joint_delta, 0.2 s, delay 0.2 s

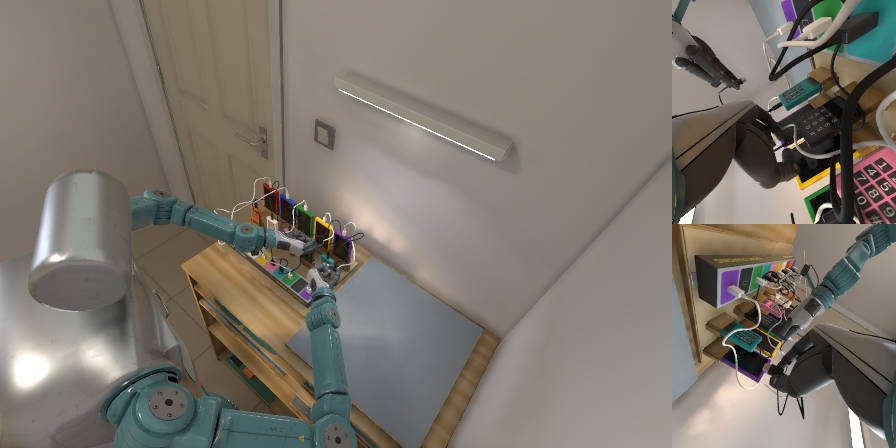R joints 62 40 -74 101 26 -13 -43, 599 -51 990, 94 20 -27, -20 98 0, 3, tips 15 34 124, 16 60 125, 7 45 63. L joints 59 38 -77 97 -20 -31 4, 638 121 952, 95 19 -26, -20 98 0, 7, tips 18 -31 106, 18 -63 108, 6 -44 72. Torso joints 319. Base. Camera 131 -503 1843, 50 50 -71, 77 -63 9

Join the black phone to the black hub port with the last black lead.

R500500500500500500500497t501509497i501490497m500500500 L503505497514508491495504t500503501i500497500m500500502 B500500500
